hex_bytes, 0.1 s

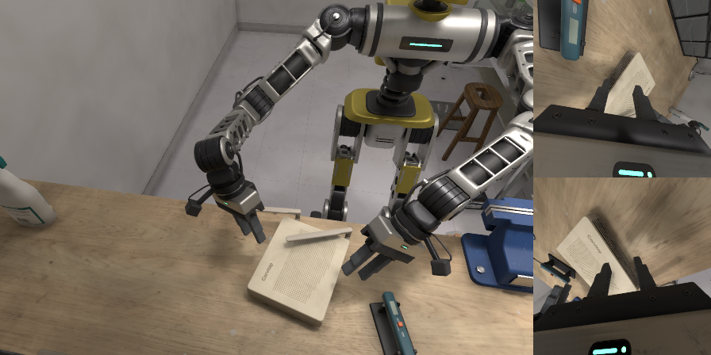R -40 616 388, 32 91 -26, -64 40 65, 40. L 167 602 291, -59 77 -25, -78 -63 -8, 40. Camera 675, -1 74 67, 100 2 0

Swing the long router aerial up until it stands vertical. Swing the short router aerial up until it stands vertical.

7E38167B583075290DA2E7968377F18267EB651A2E
